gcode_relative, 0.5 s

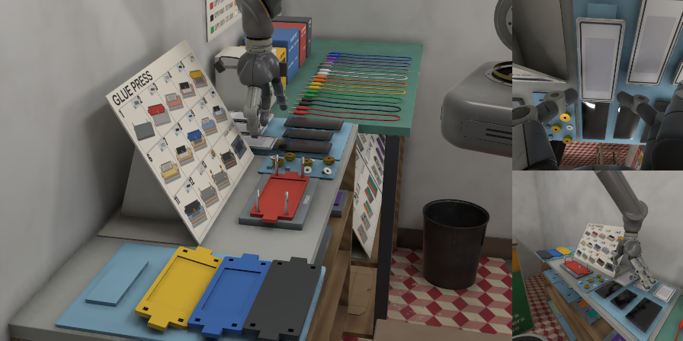R 661 -114 56, -1 2 -100, 31 -95 -2, 61, tips 0 -43 167, 30 124 158, 0 41 169, -30 125 157. Base. Camera -162 1225 616, 49 -78 -39, -85 -52 -1

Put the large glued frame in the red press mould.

G91 G1 X4.6 Y0.7 Z-13.1 A0.2 B-0.4 C0.5 S60.9
